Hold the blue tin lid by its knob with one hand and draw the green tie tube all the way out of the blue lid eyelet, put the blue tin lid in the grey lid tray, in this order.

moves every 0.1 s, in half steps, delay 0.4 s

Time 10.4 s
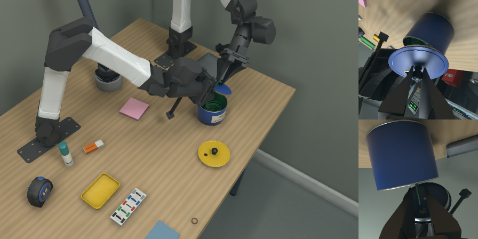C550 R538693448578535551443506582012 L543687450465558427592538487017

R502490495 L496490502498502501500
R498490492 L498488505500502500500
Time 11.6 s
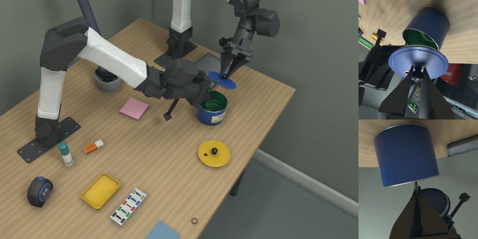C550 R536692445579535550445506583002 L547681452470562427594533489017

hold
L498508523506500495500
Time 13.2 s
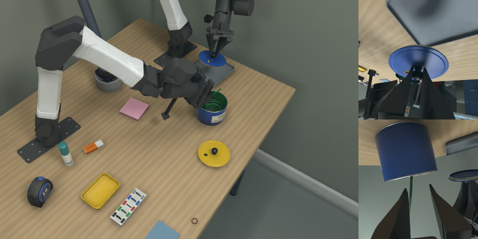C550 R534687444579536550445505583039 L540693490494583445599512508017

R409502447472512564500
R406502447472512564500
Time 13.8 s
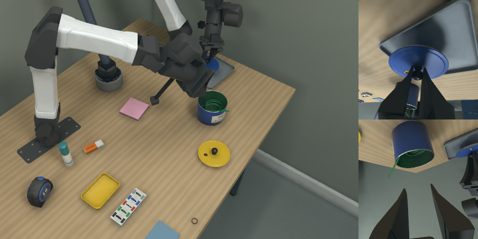C550 R527677437571558539450503586043 L538706497498587451599507509017

hold
hold
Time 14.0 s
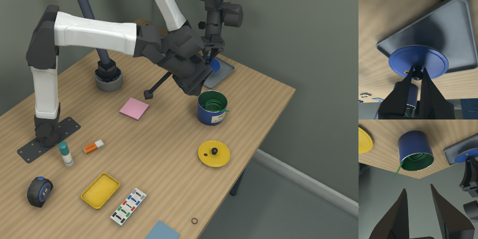C550 R523675434564570533452502588043 L539706497499587451599505509017

R479510490
hold
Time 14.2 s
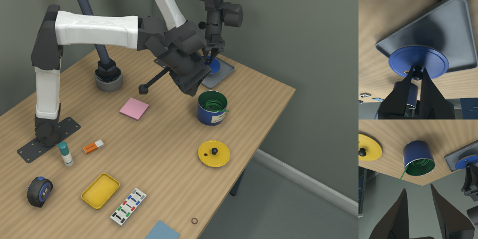C550 R520674432558576530454501589046 L539706497500587451599505509017

hold
hold
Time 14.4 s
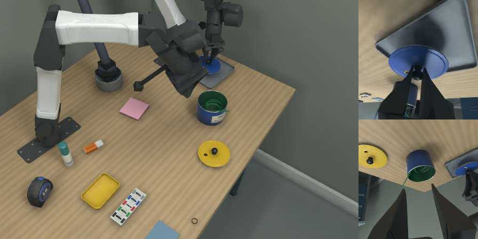C550 R515675430552582526455500589046 L539706497500587451599505509017

L508510503502500495500
L513516504502498490500
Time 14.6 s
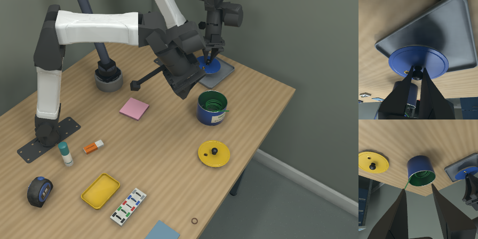C550 R514675430550583525455500589046 L539706497500587451599505509017

L519524506503496487500
L521528507502496486500
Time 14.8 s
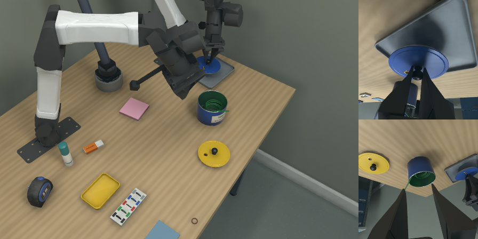C550 R513675430550583525455500589046 L539706497500587451599505509017

L522528504
L519526502
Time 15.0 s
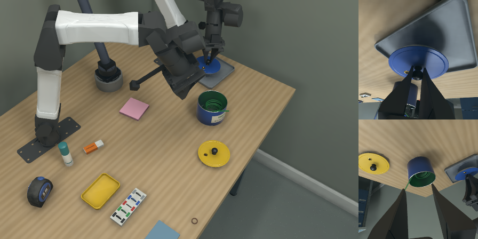C550 R513675430549583525455500589046 L539707497500587451599505509017

L515522499
L513516498
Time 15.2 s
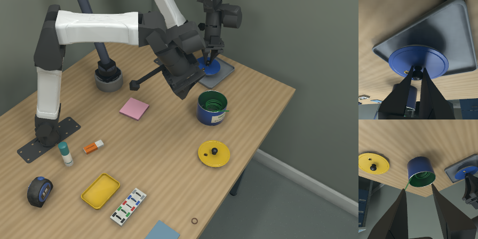C550 R513675430549583525455500589046 L539709497502587451600503509017

hold
hold
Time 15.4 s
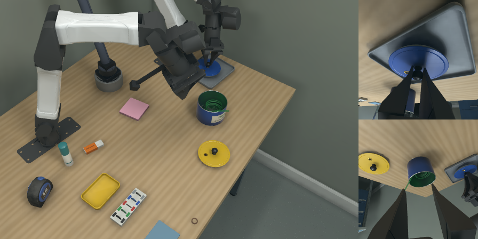C550 R513675430549583525455500589046 L540712498504588452599501510017

L507504501
hold
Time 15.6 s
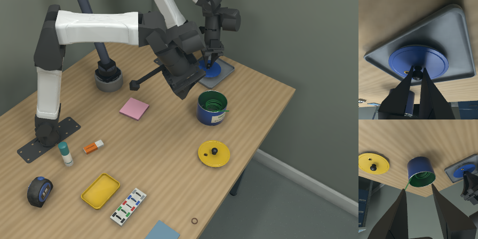C550 R513675430549583525455500589046 L540713498505587452599500510017

L504504500501500497528
hold
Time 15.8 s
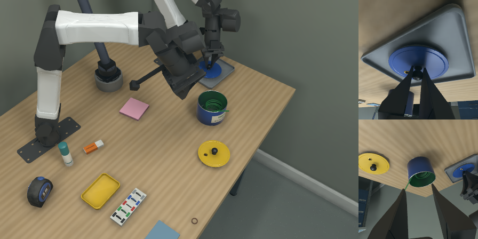C550 R513675430549583525455500589046 L541713498506587451599499510017

hold
hold
L504498503
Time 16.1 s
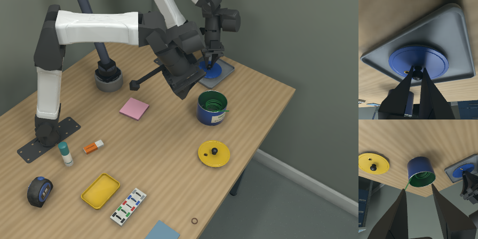C550 R513675430549583525455500589046 L541713498506587451599499510019

L504482503
L502458504
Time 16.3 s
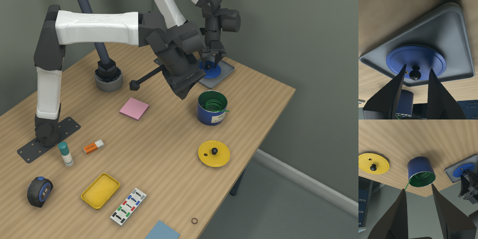C550 R513675430549583525455500589046 L541713497506587451599499510045

L500426504
L495404507
L485394510
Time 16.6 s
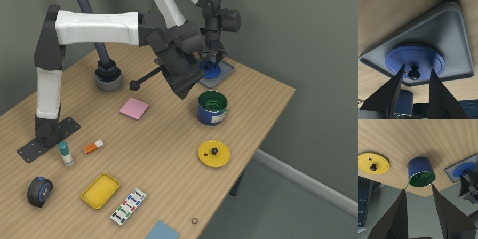C550 R513675430549583525455500589046 L541713497506587451599498510045

L477398512
L471414514
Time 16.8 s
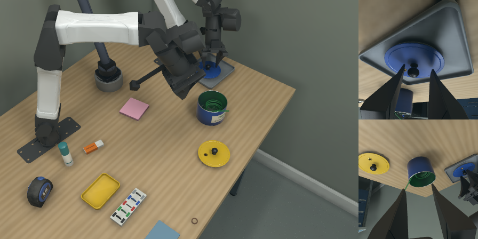C550 R513675430549583525455500589046 L542711497507587451599497510045

L473436513
L475462513
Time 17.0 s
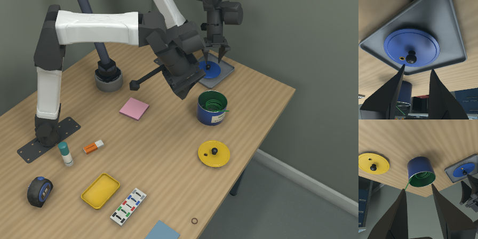C550 R513675430549583525455500589046 L545702496511586450599494511045

L479482511
hold
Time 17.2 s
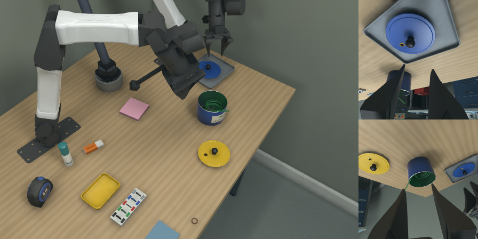C550 R513675430549583525455500589046 L545695496511585449599493511045

hold
hold
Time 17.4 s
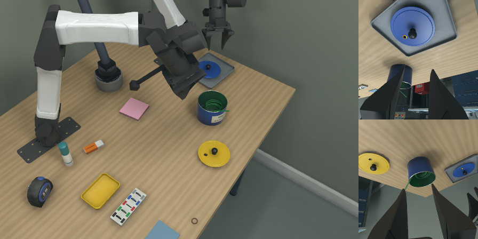C550 R513675430549583525455500589046 L544688497510586450599495511045

hold
hold
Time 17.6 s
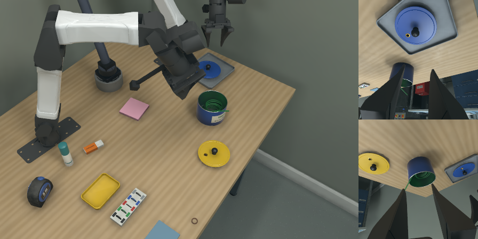C550 R513675430549583525455500589046 L543687497509586450599496511045

hold
hold
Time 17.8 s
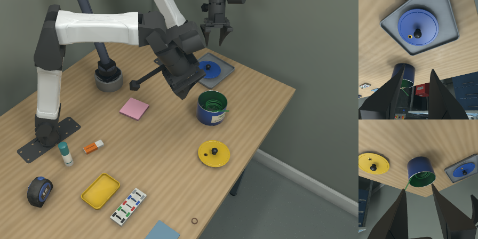C550 R513675430549583525455500589046 L542687497507587451599498511045

hold
hold
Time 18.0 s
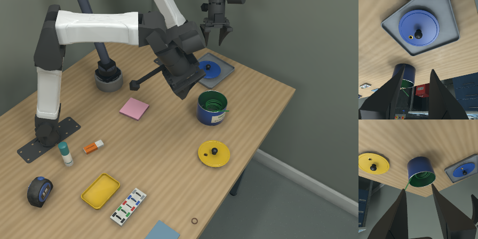C550 R513675430549583525455500589046 L542687498507587451599498511045

hold
hold
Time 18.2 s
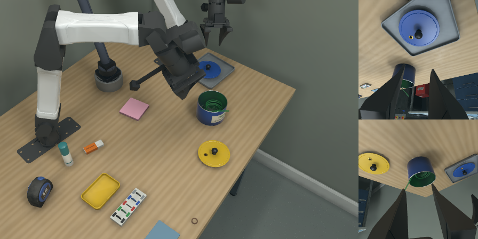C550 R513675430549583525455500589046 L542687498507587451599498511045

hold
hold
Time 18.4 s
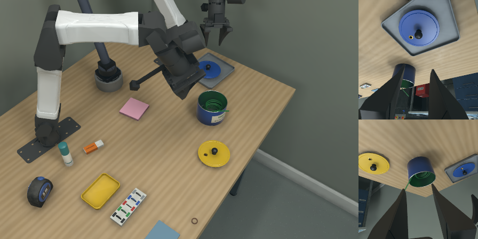C550 R513675430549583525455500589046 L542687498507587451599498511045

hold
hold
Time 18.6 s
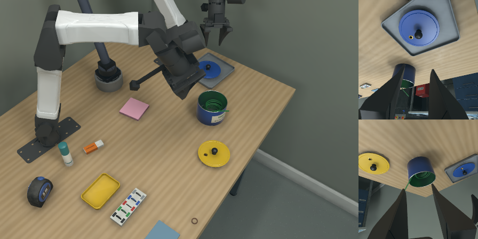C550 R513675430549583525455500589046 L542687498507587451599498511045

done
